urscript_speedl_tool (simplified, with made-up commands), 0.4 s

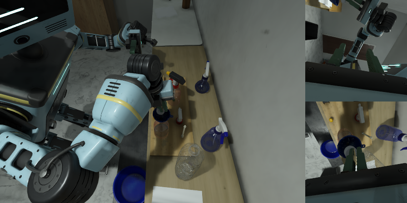R 17 492 322, 26 97 -1, 97 -26 -3, 5. L -100 425 537, -4 0 -100, 1 -100 0, 52. Base. Camera 720, -4 81 58, 100 5 0

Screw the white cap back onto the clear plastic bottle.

right: speedl(in_tool([0.000, 0.000, 0.000, 0.00, 0.00, 0.00]), a=5)
right: rq_move(242)
left: speedl(in_tool([0.000, 0.000, 0.000, 0.00, 0.00, 0.00]), a=5)
left: rq_move(134)
set_base([0.000, 0.000, 0.000])
